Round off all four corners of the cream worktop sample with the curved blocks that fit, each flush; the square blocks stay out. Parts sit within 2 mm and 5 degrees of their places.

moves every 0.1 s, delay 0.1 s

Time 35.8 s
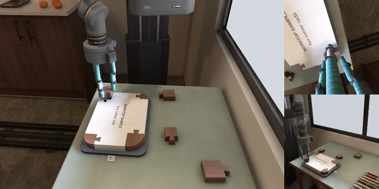C538 R463621416500600500405500468051e468489422

R499505502500502500500
R499506502
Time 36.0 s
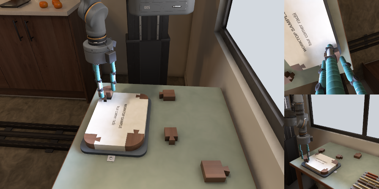C538 R462622416500600500405500468051e467490422

R499505501
R500505500
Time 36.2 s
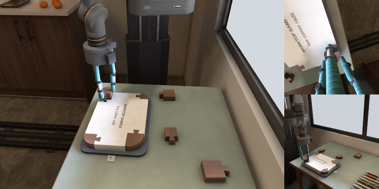C538 R462624417500600500405500470051e466492422

R500505500
R500504500
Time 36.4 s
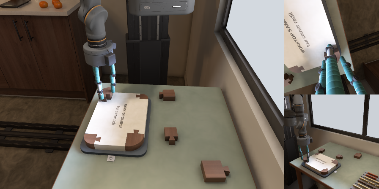C538 R462625417500600500405500469051e466493421

hold
hold
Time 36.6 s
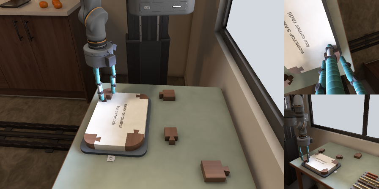C538 R462625417500600500405500469051e466493421

hold
R500504500
